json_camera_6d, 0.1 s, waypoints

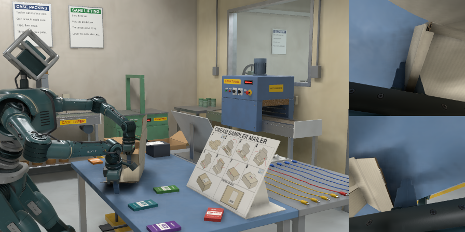R -242 312 1598, 2 89 45, -1 46 -89, 0. L -237 263 2006, 0 99 12, -3 12 -99, 9. Base. Camera 1327, -1 -99 -13
{"right": {"position": [-0.242, 0.312, 1.598], "rotation": [1.000, -0.010, -0.016, -0.010, 0.455, -0.890], "gripper": 0.000}, "left": {"position": [-0.237, 0.263, 2.006], "rotation": [1.000, 0.000, -0.029, -0.029, 0.124, -0.992], "gripper": 0.009}, "base": [0.000, 0.000, 0.000]}

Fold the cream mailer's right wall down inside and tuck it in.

{"right": {"position": [-0.241, 0.313, 1.597], "rotation": [1.000, -0.010, -0.016, -0.010, 0.454, -0.891], "gripper": 0.000}, "left": {"position": [-0.236, 0.265, 2.007], "rotation": [1.000, -0.003, -0.022, -0.021, 0.121, -0.992], "gripper": 0.006}, "base": [0.000, 0.000, 0.000]}
